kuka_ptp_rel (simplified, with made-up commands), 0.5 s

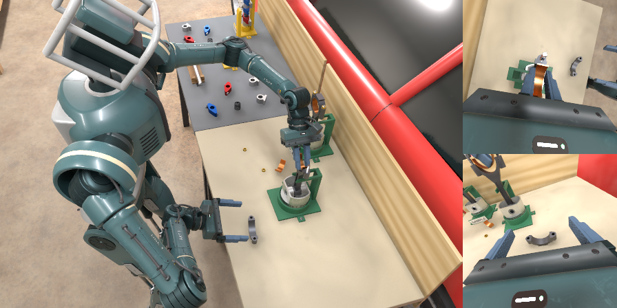R joints 56 35 -125 124 -38 -89 -67, 369 -86 118, 92 23 -32, 23 -97 -2, 110. L joints 73 35 -78 88 -93 62 -21, 548 72 218, 18 -48 -86, -94 -35 0, 19. Torso joints 468. Base. Camera 392 -715 1170, -5 65 -76, 100 9 0

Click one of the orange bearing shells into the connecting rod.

L: PTP_REL {A1 -1.02, A2 -0.21, A3 -0.37, A4 -0.71, A5 -0.68, A6 -1.25, A7 -0.85}
L: GRIP(34.4)
